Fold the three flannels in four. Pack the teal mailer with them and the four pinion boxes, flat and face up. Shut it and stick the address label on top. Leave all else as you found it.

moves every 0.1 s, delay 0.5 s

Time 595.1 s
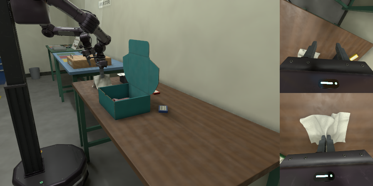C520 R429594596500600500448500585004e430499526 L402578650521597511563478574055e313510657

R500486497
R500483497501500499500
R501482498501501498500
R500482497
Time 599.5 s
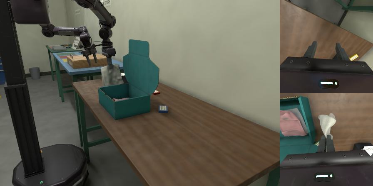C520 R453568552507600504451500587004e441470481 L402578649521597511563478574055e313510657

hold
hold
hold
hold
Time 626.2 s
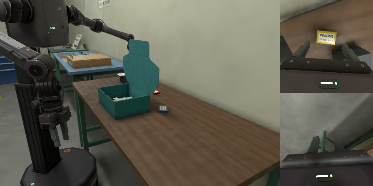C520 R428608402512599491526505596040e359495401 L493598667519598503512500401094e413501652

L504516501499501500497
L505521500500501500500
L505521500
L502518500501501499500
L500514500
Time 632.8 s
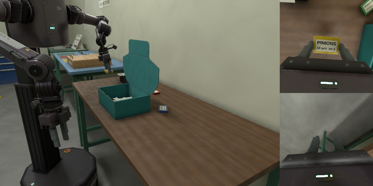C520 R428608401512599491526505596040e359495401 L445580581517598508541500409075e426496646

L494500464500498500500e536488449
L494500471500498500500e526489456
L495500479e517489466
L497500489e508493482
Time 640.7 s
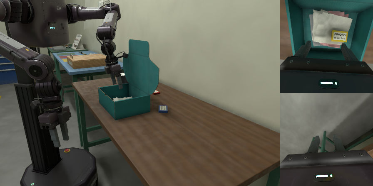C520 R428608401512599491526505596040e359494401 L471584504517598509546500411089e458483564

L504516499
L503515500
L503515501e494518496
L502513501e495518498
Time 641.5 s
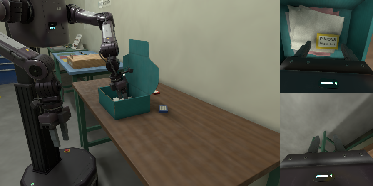C520 R428608401512599491526505596040e359494401 L479603494521597511545500411089e450497547

hold
hold
L499499502500500500495
hold
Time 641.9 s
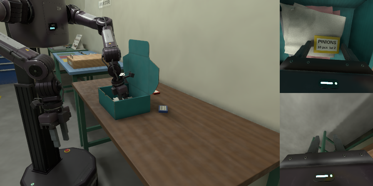C520 R428608401512599491526505596040e359494401 L481609494521597511545500411089e448503547

hold
hold
hold
L499499501499500500495
hold
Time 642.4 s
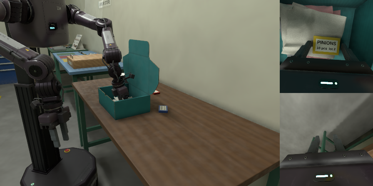C520 R428608401512599491526505596040e359494401 L481610494521597511545501411089e448505547

L499499502500500500495
hold
L499499501500500500495
hold
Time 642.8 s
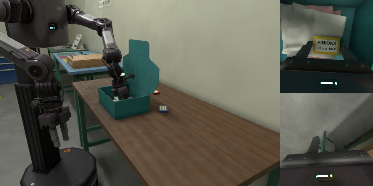C520 R428608401512599491526505596040e359494401 L481610494521597511545500411079e448505547

L499499502500500499495
hold
hold
L500497502
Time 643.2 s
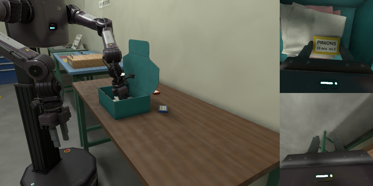C520 R428608401512599491526505596040e359494401 L481610494521597511545500411075e448504547

L500494502501500498500
L501492503501499497500
L501491503502499496500
L502492504502499496500
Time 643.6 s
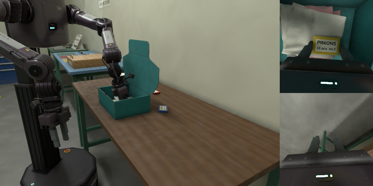C520 R428608401512599491526505596040e359494401 L481610494522597511545500411075e448504547

L502493503502499496500
L505496505502500496500
L508498507503500495500
L511500510503500495500
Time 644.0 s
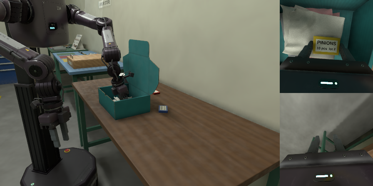C520 R428608401512599491526505596040e359494401 L482608494525596513546500411075e448503547

L513500511503500495500
L512500510502500495500
L508501507501500497500
L505503505
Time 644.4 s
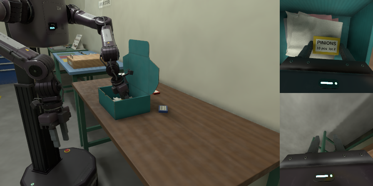C520 R428608401512599491526505596040e359494401 L484606495531594516547500412075e448502546

L503504503500500499500
L501505502e496510499
L500506503e496512500
L500506503
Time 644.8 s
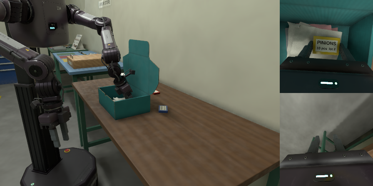C520 R428608401512599491526505596040e359494401 L489606499537591520547500412075e447503546

L500504502500500500510
hold
hold
hold
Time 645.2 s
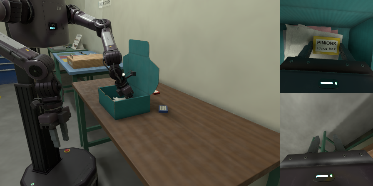C520 R428608401512599491526505596040e359494401 L491609500538590520547500412075e446505546

hold
hold
hold
hold
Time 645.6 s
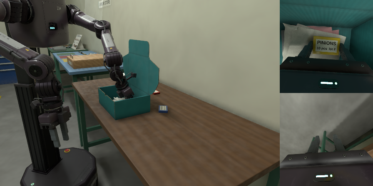C520 R428608401512599491526505596040e359494401 L491611500538590520547500412078e446508545

L498495501
L497491501
L495487500
L494484499
L494482499
L493480500500500500503
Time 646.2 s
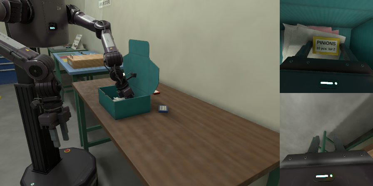C520 R428608401512599491526505596040e359494401 L491611500538590520547500412085e446508545

L488477504499500502500
L482474507498500504500
L476470513497500505500e514472519
L472469516496500507500e513461519
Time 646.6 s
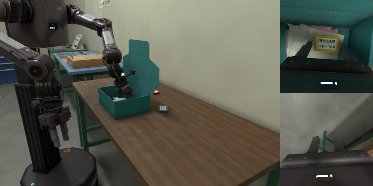C520 R428608401512599491526505596040e359494401 L490605499538590520547500412085e448504547

L473473517497500507500e510462518
Re503500500 L478479514497500506500e506473515
L487488509
hold
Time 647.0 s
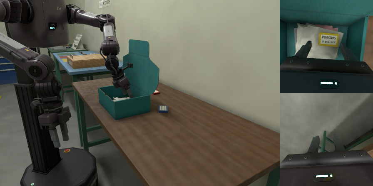C520 R428608401512599491526505596040e359494401 L485596500536591519547500412088e452498552

hold
hold
hold
hold
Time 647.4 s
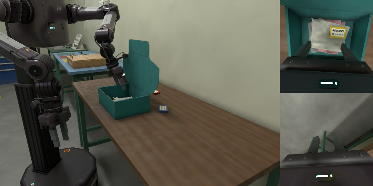C520 R428608401512599491526505596040e360494401 L474584507528595514546499411088e457483561

L490497511499500501500e501491505
L481494522499500502500e503485515
Re501504501 L475491531499500503500e504486525
L471491537499500503500e505491533
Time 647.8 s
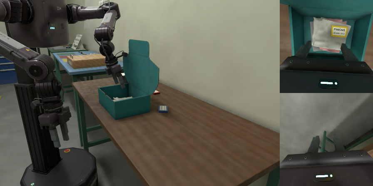C520 R428608401512599491526505596040e360494401 L473583507526595514547500411088e457482562

L471492539498500503500e503493534
L473494539498499503500
L476497539499498503500
L479499539500498502500
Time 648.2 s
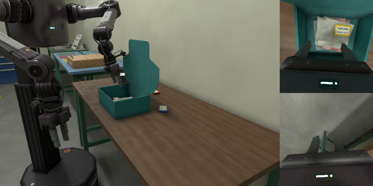C520 R428608401512599491526505596040e360494401 L469582511525596513546500411088e458478566

L480501540500498501500
L481501540500498501500
L482501539500497501500
L484501539500497501500e492498533
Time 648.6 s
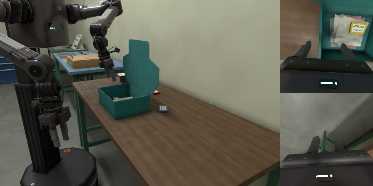C520 R428608401512599491526505596040e359495401 L457579528521597510547499412088e460474582

L487501535499497501500
L490501532499496501503
L496502532499495502500
L504503533499495502500
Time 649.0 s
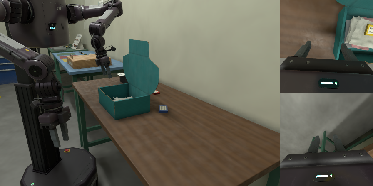C520 R428608401512599491526505596040e359495401 L449579545518598510550500413088e459474597

L512505536498493502500e469509548
L519506538498491502500e462515550
L525507539498491503500e461520544
L529508538498491503500
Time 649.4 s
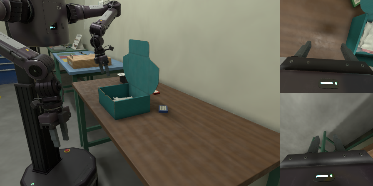C520 R428608401512599491526505596040e360494401 L443579561516598510554500416088e454474613

L529509533498490502500
L529508526498491502500
L530507518497491502500
L531507513497491502500
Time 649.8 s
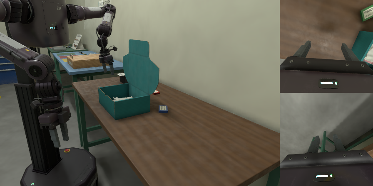C520 R428608401512599491526505596040e359495401 L448582576512599509563499422091e441478635

L532507509498491501500
L533507505498490501503
L533508501497491501500
L531508498497492501500
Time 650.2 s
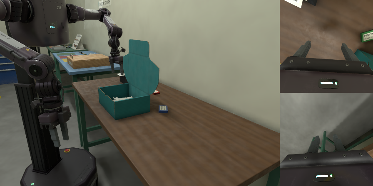C520 R428608402512599491526505596040e360494401 L460585589507600507572500431091e430482645

L525508493498492501500
L520508488498493501500
L517508482499494501500
L517509475499495500500
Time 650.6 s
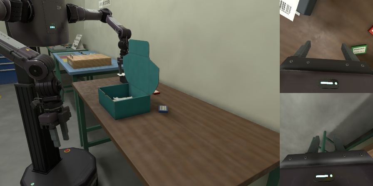C520 R428608402512599491526505596040e360494401 L476589594502600504583500444091e434483642

L518509469499496500500
L518510467499496500500
L516508470499497500500
L512506477500498500500
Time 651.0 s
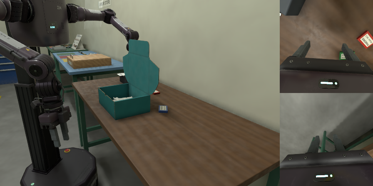C520 R428608402512599491526505596040e360494401 L488593591500600500589500454094e442485634

L506503487500498499500e509503483
L501500497e504498493
Le501499498
hold
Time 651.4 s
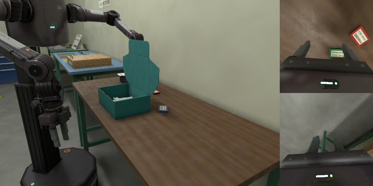C520 R428608401512599491526505596040e360494401 L497598578499600499592500460094e450489622

hold
hold
hold
L500500500
